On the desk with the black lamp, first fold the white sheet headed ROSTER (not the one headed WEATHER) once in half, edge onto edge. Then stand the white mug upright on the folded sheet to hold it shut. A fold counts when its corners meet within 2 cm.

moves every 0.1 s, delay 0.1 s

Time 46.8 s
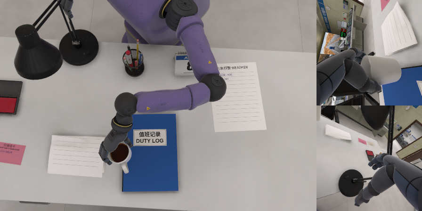C574 R429704401500600501425501434083t517489604i526592607m507592607e389661465 L462731277530585457582500557072t517499606i526412606m507412606e542708326

L452498510499505500500
L453499510499505501500
L460503509500505501500e466497498
L472509509500504500500
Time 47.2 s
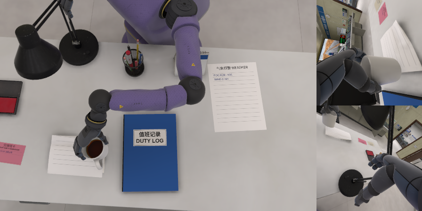C574 R429704401500600501425501434083t517489604i526592607m507592607e389661465 L441731280526585455586500551072t517499606i526412606m507412606e525707323

L483514508
L490518508
L495518507
L499516507
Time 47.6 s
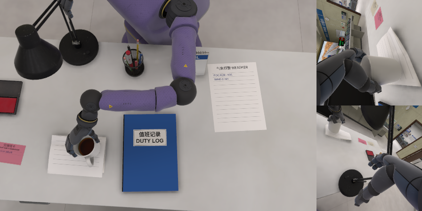C574 R429704401500600501425501434083t517489604i526592607m507592607e389661465 L434739283526585454587500549072t517499606i526412606m507412606e518708323

L501512505
hold
hold
hold
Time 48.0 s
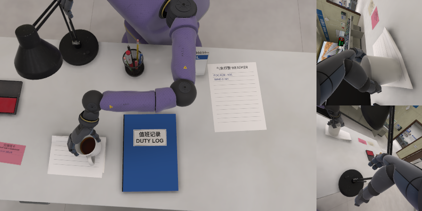C574 R429704401500600501425501434083t517489604i526592607m507592607e389661465 L434744284526585454587500549072t517499606i526412606m507412606e518711323

hold
hold
hold
hold
